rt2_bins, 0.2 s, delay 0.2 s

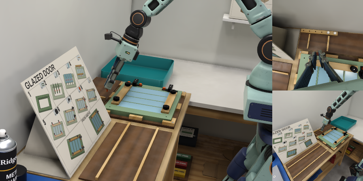R 614 8 935, 33 12 -94, 37 -93 1, 11. Base. Camera 198 1592 1534, 18 -92 -35, -97 -22 9

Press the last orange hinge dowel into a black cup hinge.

0 98 103 128 128 128 108 243 128 128 128
